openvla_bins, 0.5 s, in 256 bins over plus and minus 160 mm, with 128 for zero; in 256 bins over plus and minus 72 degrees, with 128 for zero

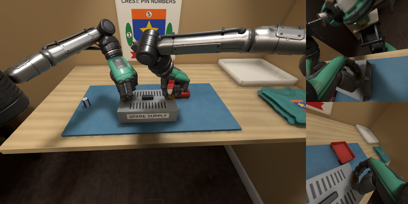R 69 -28 486, 1 76 65, 82 -37 43, 23, tips 15 27 124, 24 65 125, 7 66 125, -10 40 66, -21 39 59. L -109 -23 480, 1 76 65, -59 -52 62, 22, tips 15 -28 125, 24 -66 126, 6 -64 126, -10 -40 66, -21 -39 60. Base. Head -3 33. Camera 395, 1 -76 -65

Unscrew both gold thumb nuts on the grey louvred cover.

128 128 128 128 68 77 11 129 134 126 128 127 127 128 127 127 128 128 125 129 128 126 128 129 127 128 67 76 10 129 118 124 127 135 125 128 133 125 128 128 124 129 127 124 128 128 128 128 128
